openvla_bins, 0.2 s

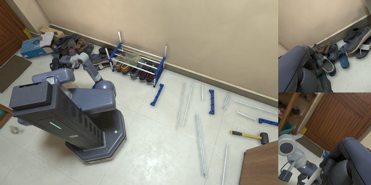R -596 -203 1296, -43 38 82, -86 -44 -25, 0, tips 21 44 81, 16 53 126, 6 44 75, -10 40 66, -22 39 59. L -687 -174 1548, 10 15 98, -9 99 -14, 17, tips 17 -24 106, 17 -70 108, 6 -43 74, -10 -41 66, -21 -39 60. Base. Camera 1586, -5 -48 -88

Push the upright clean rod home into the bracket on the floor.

128 124 121 128 128 128 0 128 128 128 128 128 128 128 128 128 128 128 128 128 128 128 128 128 128 128 128 128 46 128 128 128 128 128 128 128 128 128 128 128 128 128 128 128 128 128 128
